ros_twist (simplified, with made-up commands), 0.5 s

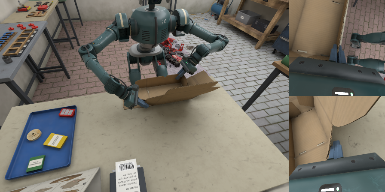R 596 -180 39, 22 73 -65, 96 -29 1, 0. L 426 71 52, -1 -57 -82, -100 1 0, 3. Base. Camera 1047 -304 618, -66 17 -73, 24 97 1

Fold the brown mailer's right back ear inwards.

right_twist: {linear: {x: -0.038, y: 0.122, z: 0.020}, angular: {x: 0.01, y: 0.00, z: 0.35}}
right_gripper: {position: 0.000}
left_twist: {linear: {x: 0.000, y: 0.000, z: 0.000}, angular: {x: 0.00, y: 0.00, z: 0.00}}
left_gripper: {position: 0.000}
cmd_vel: {linear: {x: 0.000, y: 0.000}, angular: {z: 0.000}}
